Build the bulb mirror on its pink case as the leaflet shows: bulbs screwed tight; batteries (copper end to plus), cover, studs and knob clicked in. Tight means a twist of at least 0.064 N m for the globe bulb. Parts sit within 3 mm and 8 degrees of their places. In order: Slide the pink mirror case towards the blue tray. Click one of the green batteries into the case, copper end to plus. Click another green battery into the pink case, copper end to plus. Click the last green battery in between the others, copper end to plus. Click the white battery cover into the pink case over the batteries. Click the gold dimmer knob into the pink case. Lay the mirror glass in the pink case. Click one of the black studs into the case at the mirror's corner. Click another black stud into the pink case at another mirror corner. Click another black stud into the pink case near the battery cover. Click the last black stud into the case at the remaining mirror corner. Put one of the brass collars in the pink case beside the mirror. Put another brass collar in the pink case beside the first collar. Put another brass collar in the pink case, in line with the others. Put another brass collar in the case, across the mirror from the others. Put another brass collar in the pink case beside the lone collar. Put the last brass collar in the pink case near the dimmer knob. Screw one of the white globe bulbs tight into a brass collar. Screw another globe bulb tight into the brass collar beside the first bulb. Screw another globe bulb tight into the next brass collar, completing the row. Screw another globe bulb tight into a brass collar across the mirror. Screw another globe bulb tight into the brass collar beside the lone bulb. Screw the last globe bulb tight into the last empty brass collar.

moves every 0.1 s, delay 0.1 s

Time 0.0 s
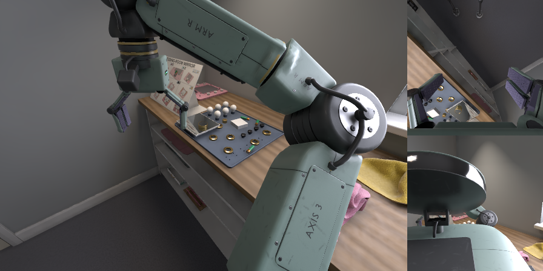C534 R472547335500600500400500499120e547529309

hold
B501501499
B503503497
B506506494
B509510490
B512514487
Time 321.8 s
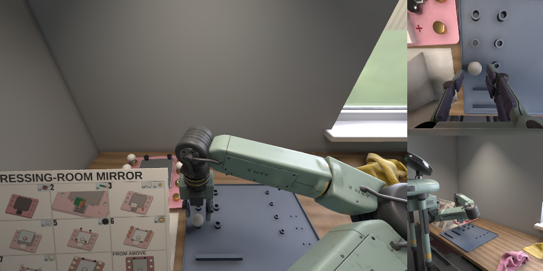C534 R496613324500600500600500502047e580563291

hold
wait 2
R500513500
R500525500
R500526499
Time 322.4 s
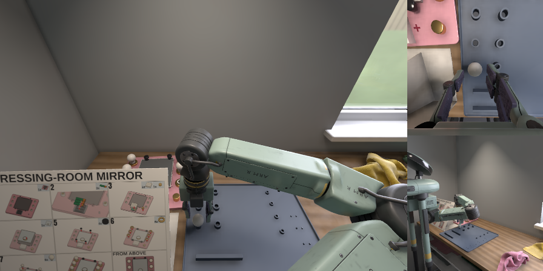C534 R496616324500600500600500502047e580564291

R500518499500500500483
R500508500
R500503500
hold
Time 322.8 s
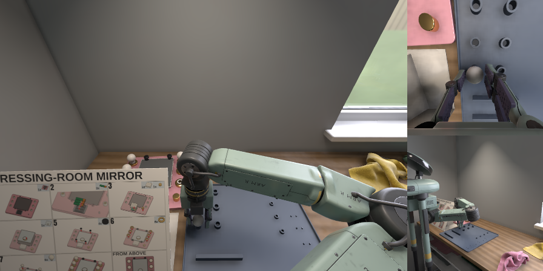C534 R496622323500600500600500502037e580567292

hold
R500500500
R500500500500500500494
hold
hold
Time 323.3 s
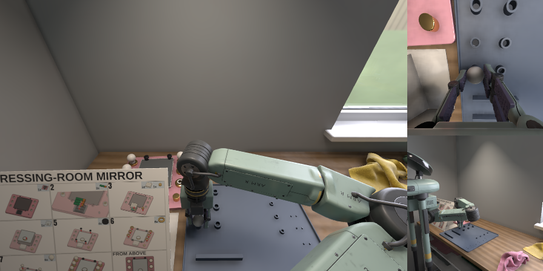C534 R496622323500600500600500502034e580567292

hold
hold
R500489500500495500500
R500478501500487500500e499498502
R501474502500473500500e499501503
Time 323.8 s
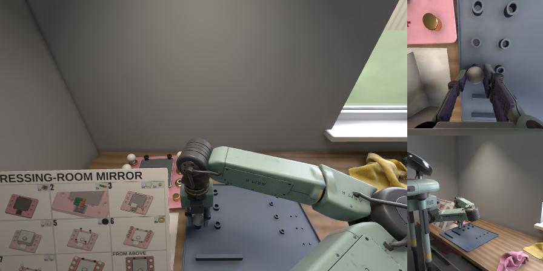C534 R496619323500600500600500507034e580567291

R501477504499461500500e499490500
R502480506499454500500e498488500
R504481508500452500500e498485497
R505485512500453500500e499489498
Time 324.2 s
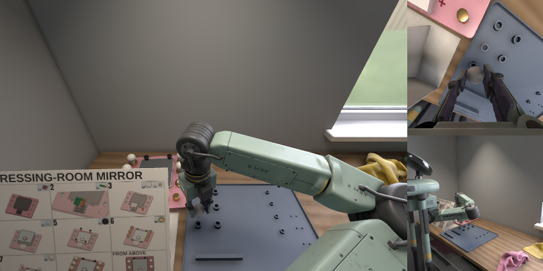C534 R497610325500600500580500560034e579564292

R507488517500453500500e498490499
R508492522500452500500e497490500
R508496525500451500500e497496504
R504499526500452500500e494494508
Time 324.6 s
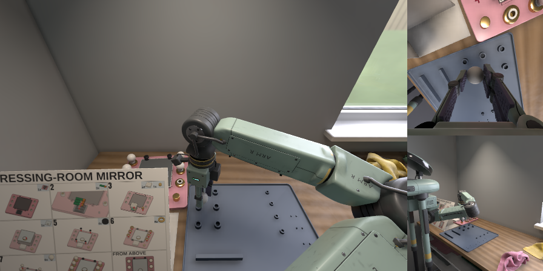C534 R500605334500600499517501598034e578559292

R499500528501452500500e492497513
R494500526501452500500e490504519
R490500521501452500500e489498517
R488500518501453500500e488498517
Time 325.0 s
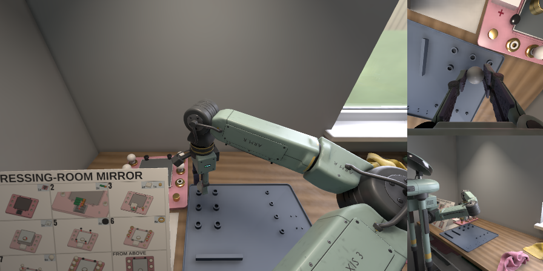C534 R498605344500600499451501587034e574559298

R486500518501452500500e487506521
R483501518500452500500e486500520
R481500518500452500500e483493519
R480499517501453500500
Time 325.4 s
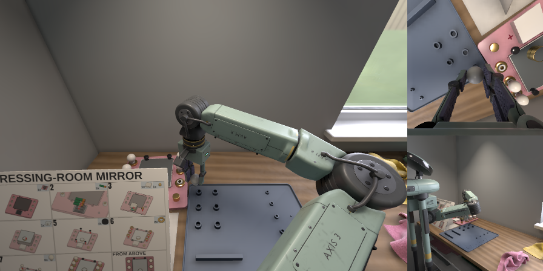C534 R492606351500600499410501543034e570559305

R480501516501453500500
R480502516500452500500e484501518
R482503514500452500500e484494514
R484503513501453500500
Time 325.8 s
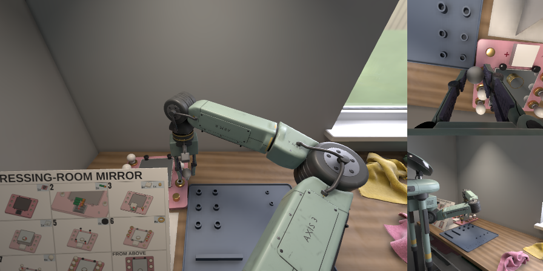C534 R484606358500600499403500477034e562560313

R486507512501456501500
R485515512500472501500
R487520511500490500500
R491515507
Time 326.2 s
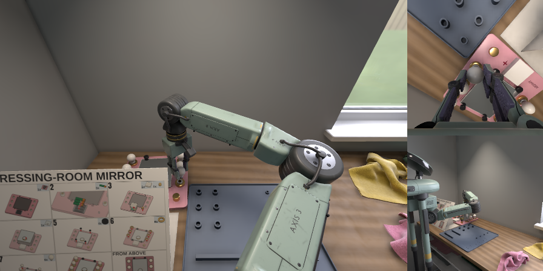C534 R477611363500600499426500433034e556564321

hold
hold
hold
hold
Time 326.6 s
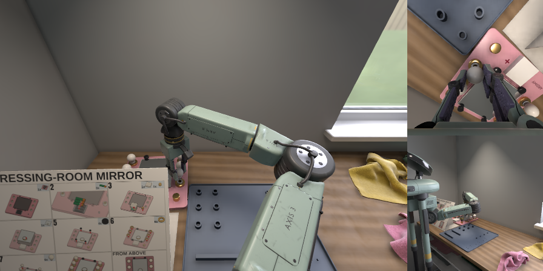C534 R476613364500600500426500433034e555564321

R500505500500492500500
R500510500500485500500
R500511500500488500500
R501507500
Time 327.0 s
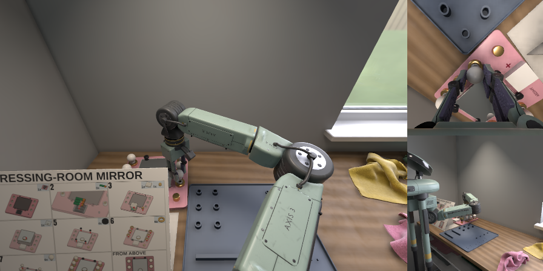C534 R476615364500600500435500424034e555566321

R501505499
R500505500500504500500
R500504500500524500500
R500502500500546500500
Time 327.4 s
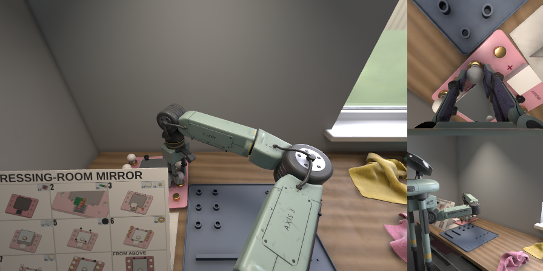C534 R477617364500600500432500427034e556567321

R500502500500558500500
R500502500500561500500
R500502500500563500500
R500502500500561500500
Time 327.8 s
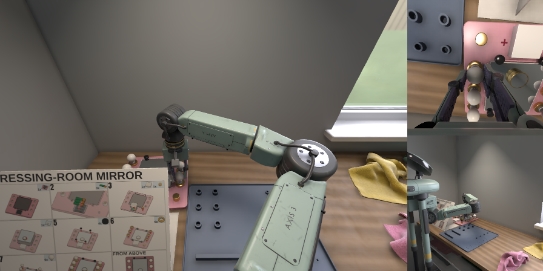C534 R477617364500600500400500510034e555562320

R500502500500562500500
R500502500500561500500
R500502500500562500500
R500502500500562500500
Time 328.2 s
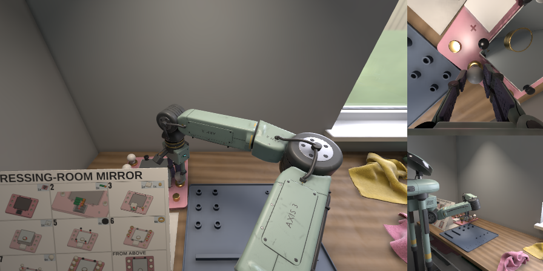C534 R477618364500600500436500576034e555558319

R500502500500562500500
R500502500500562500500
R500502500500561500500e499495499
R500502500500562500500e500500500
